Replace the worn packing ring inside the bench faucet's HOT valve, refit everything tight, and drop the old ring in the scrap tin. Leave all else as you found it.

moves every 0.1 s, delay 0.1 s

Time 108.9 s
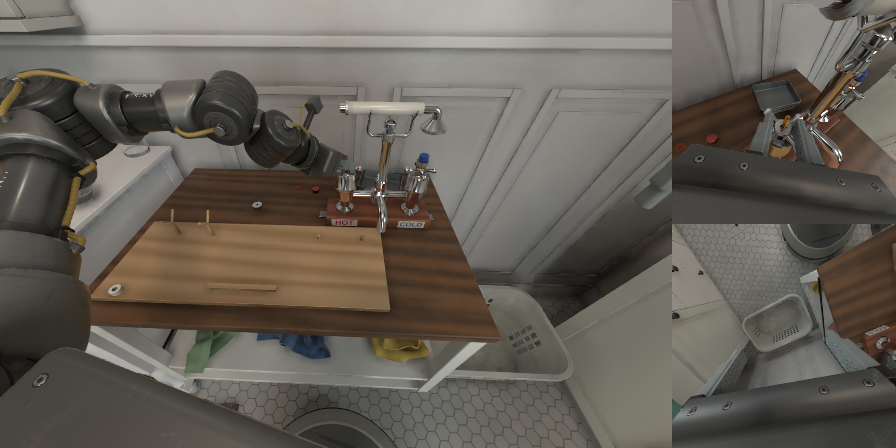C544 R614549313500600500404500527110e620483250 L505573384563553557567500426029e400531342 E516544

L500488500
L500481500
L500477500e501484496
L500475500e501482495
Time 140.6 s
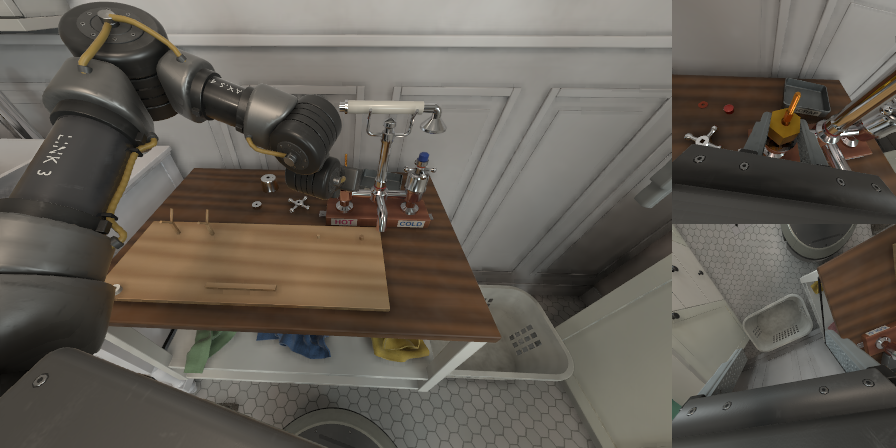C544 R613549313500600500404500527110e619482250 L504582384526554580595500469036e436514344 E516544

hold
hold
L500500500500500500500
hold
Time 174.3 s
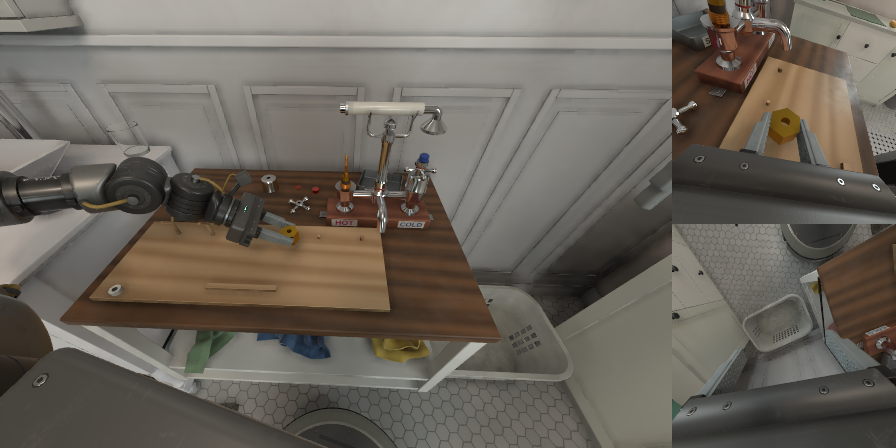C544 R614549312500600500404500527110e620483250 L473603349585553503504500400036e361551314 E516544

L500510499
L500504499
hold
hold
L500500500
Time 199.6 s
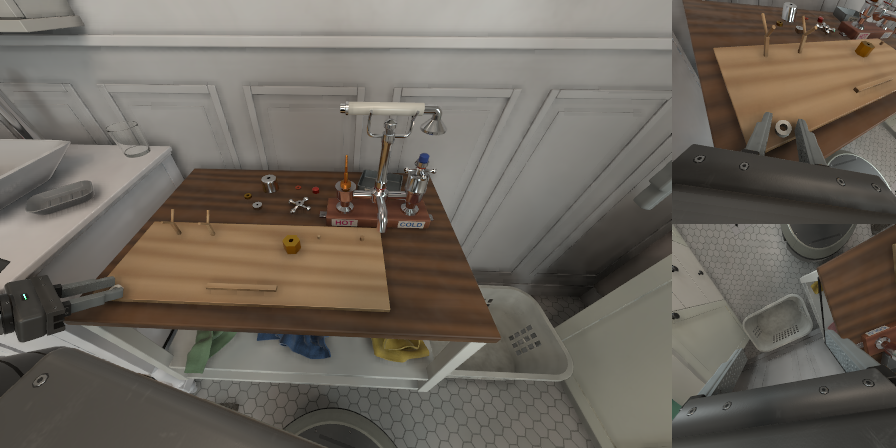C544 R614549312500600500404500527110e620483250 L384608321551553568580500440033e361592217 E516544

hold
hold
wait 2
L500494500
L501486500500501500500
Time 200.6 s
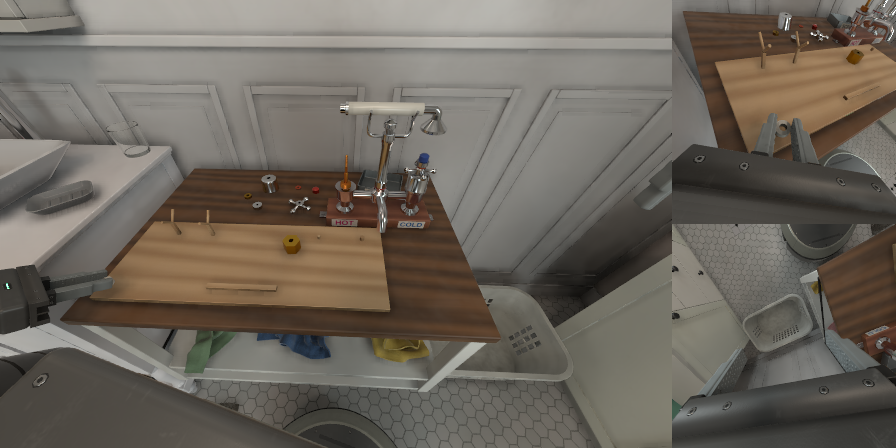C544 R614549312500600500404500527110e620483250 L385599321553553566578500437021e358587219 E516544

L514443507500510500500e479457521
L518444510500510499500e481467530
L524448514500510499500
L529452518501510499500
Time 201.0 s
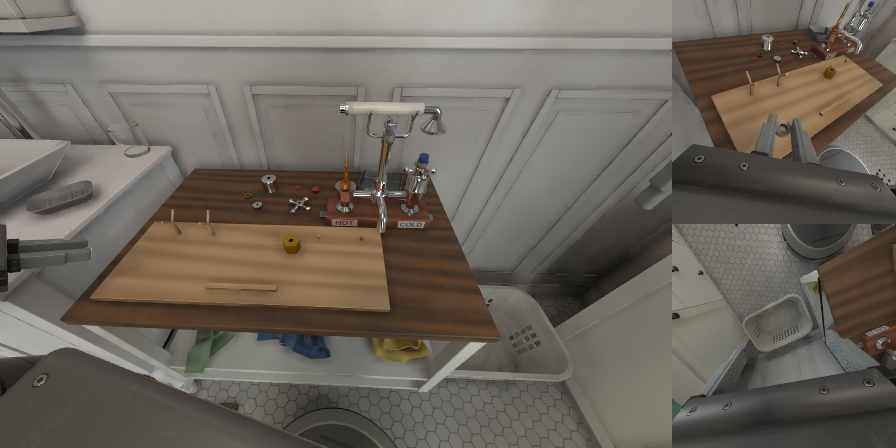C544 R614549312500600500404500527110e620483250 L389578323560554559570500429021e349572227 E516544

L536460523501510500500
L542468526500509500500
L546479529500508500500
L548488530500507499500
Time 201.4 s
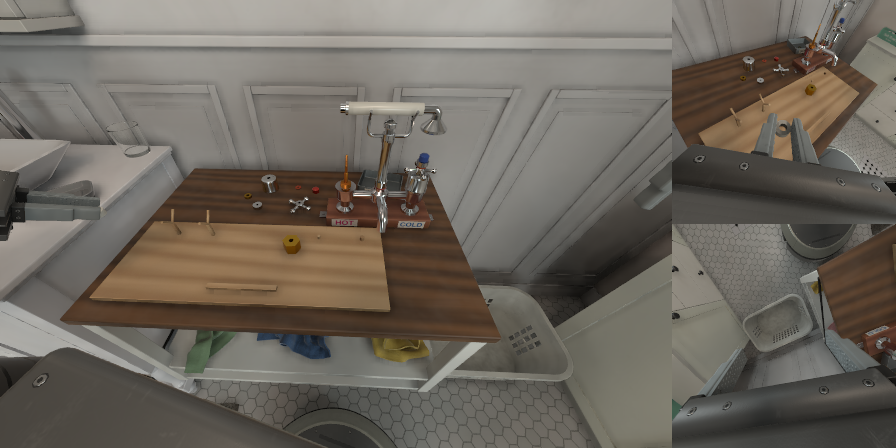C544 R614549312500600500404500527110e620483250 L402562331568554551560500420021e344562246 E516544

L550495531501507499500
L550498531501507499500
L551500530501507500500
L551500530500507500500
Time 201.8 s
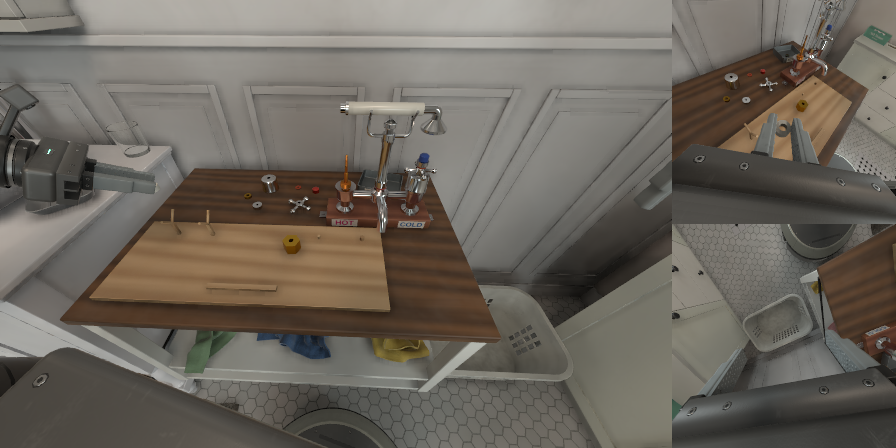C544 R614549312500600500404500527110e620483250 L421559343572553544552500414021e343555266 E516544

L551500529500506500500
L552500528500506499500
L552501527501506500500
L552500526501507500500
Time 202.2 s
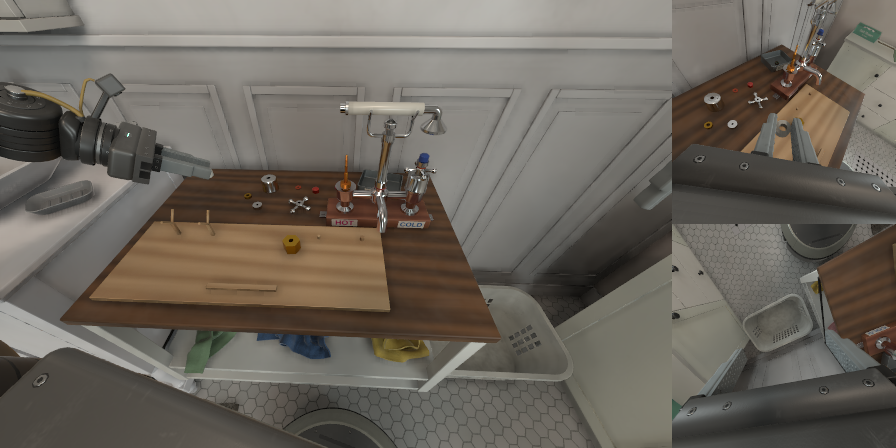C544 R614549312500600500404500527110e620483250 L444559355577553536543499410021e350548294 E516544

L552500526501507500500e529488553
L553500525500507500500e532487551
L554500525500507500500e535487549
L554500524500507500500
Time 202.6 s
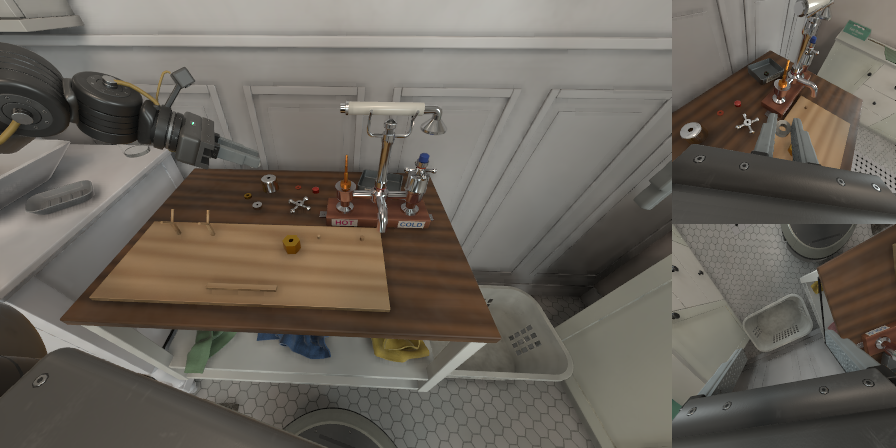C544 R614549312500600500404500527110e620483250 L461559364579553529535500406021e359544310 E516544

L554500524501507499500
L554500523501507499500
L553500522500507500500
L553500522500507500500
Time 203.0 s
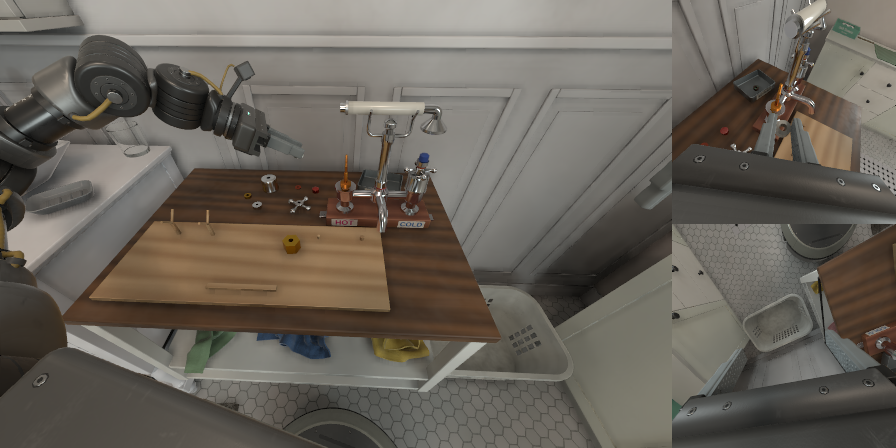C544 R614549312500600500404500527110e620483250 L485559374582553520524500403021e378540331 E516544

L551503520500507500500
L545506518501506500500
L530509512501505500500
L515510507
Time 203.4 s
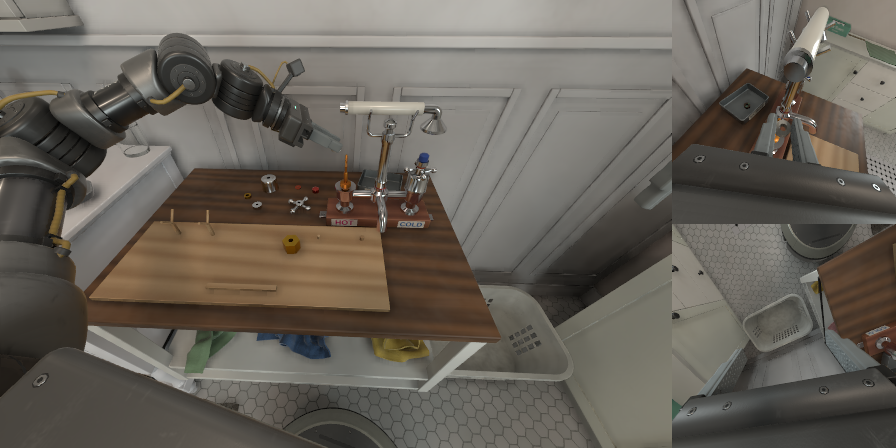C544 R614549312500600500404500527110e620483250 L503560382584553512515500401021e395539341 E516544

L504508502
hold
hold
hold
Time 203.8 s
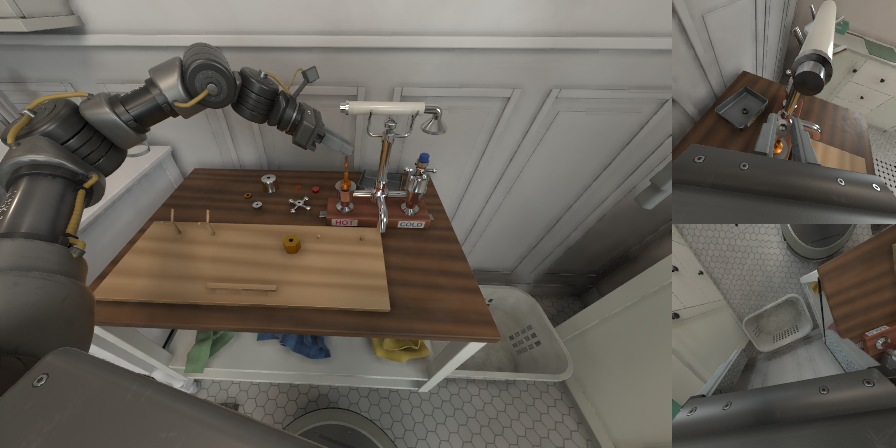C544 R614549312500600500404500527110e620483250 L506563383584553511513500401021e396541342 E516544

hold
L500500499
L501502499
L501503499
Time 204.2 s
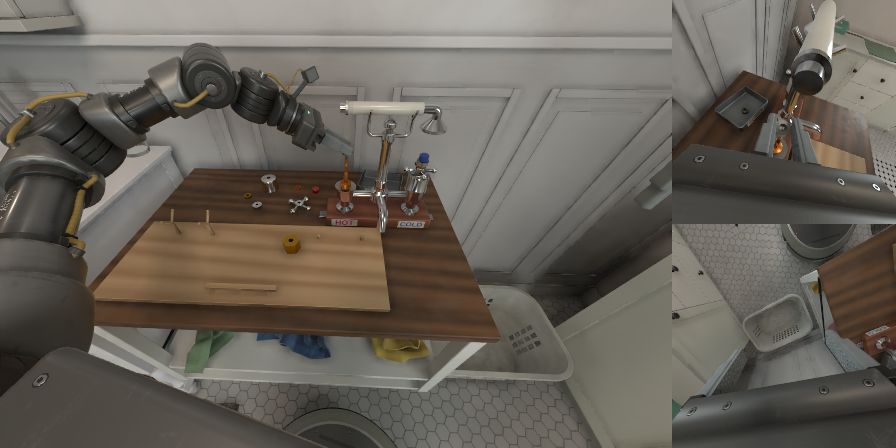C544 R614549312500600500404500527110e620483250 L506563383584553512514500401021e396541342 E516544

L501505499
L500505500
L500506500
L499506500
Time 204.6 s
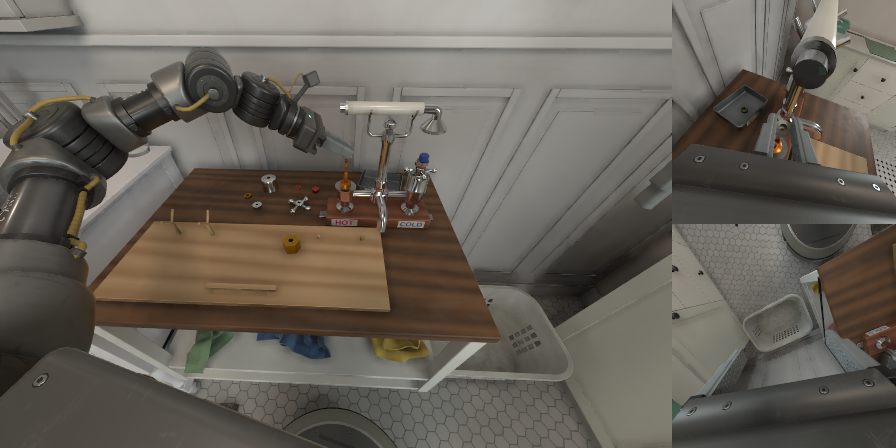C544 R614549312500600500404500527110e620483250 L506565383584553512514500401021e396542342 E516544

L500506499
L500506500
L500506500
L500506500
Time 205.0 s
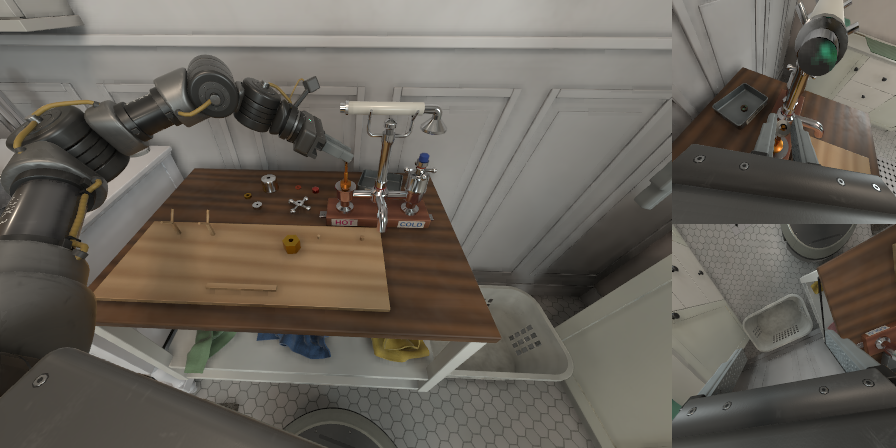C544 R614549312500600500404500527110e620483250 L506567383584553511514500401021e395543342 E516544

L500505500
L500506499
L500506499
L500506500
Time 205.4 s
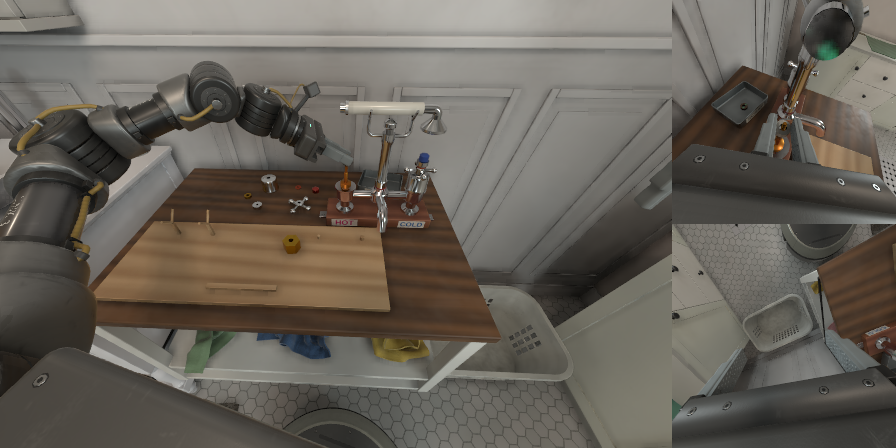C544 R614549312500600500404500527110e620483250 L506569382584553512514500401021e395544342 E516544

L500505500
L500505500
L500506500
L500506500
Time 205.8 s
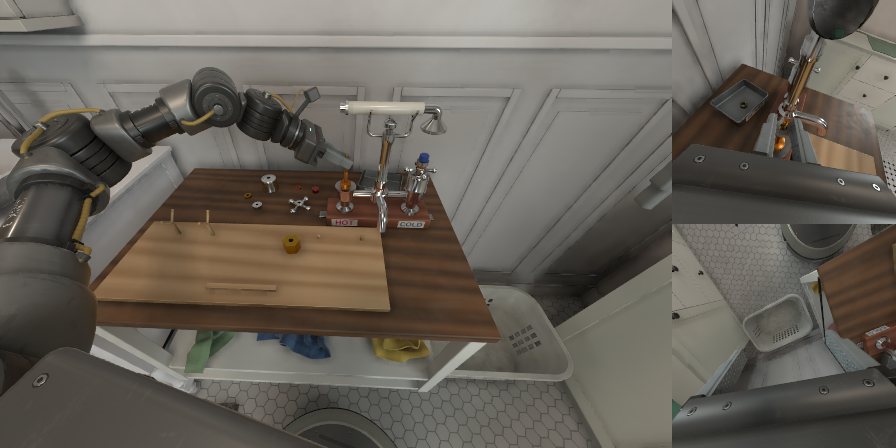C544 R614549312500600500404500527110e620483250 L506571383584553512514500401021e395546342 E516544

L500509500
L500511500499501501500
L500513500
L500516500
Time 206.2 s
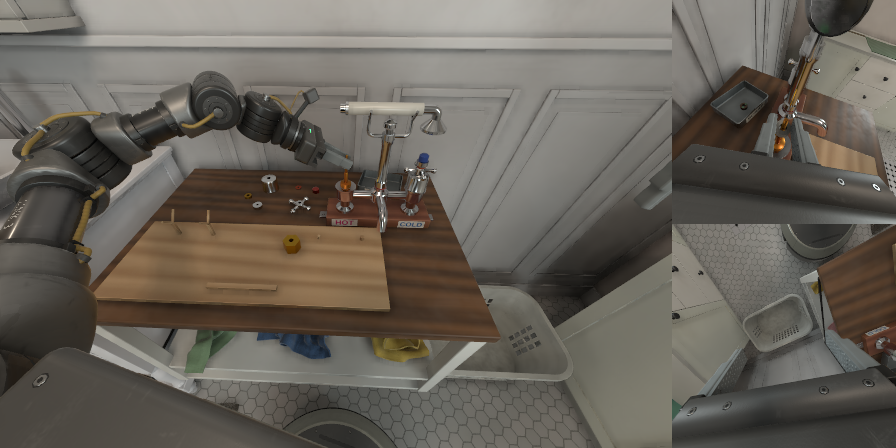C544 R614549313500600501404500527110e620483250 L506571383585551512513501401021e394547342 E516544

L500517500e500502501
L500518500e500501501
hold
hold
